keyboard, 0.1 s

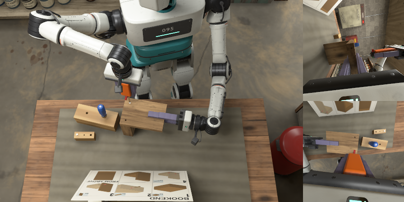R -131 1120 523, -1 100 -1, -97 -1 24, 42. L -42 1239 467, -98 0 18, 0 -100 0, 20. Base. Camera 1401, -3 92 40, 100 3 0

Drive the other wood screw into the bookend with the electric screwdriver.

R> a2 r13 s1 x10 L> x20
